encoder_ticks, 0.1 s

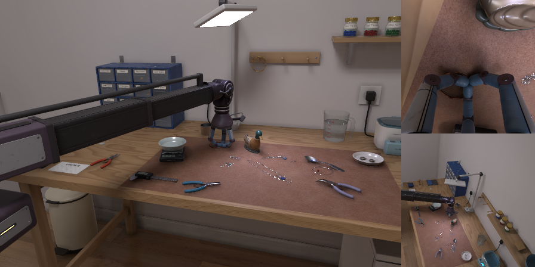R joints -68 270 274 0 -90 154, 419 913 1, 0 0 -100, 7 -100 0, 2, tips 0 -8 133, 10 5 133, -7 4 133. Torso joints 527. Camera 717 -258 491, -30 89 -33, 95 31 -3
1275,270,274,2049,1026,3801,2,0,-8,133,10,5,133,-7,4,133,527

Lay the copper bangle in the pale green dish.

1275,270,274,2049,1027,3802,1,0,0,127,-2,-1,123,3,-2,124,548
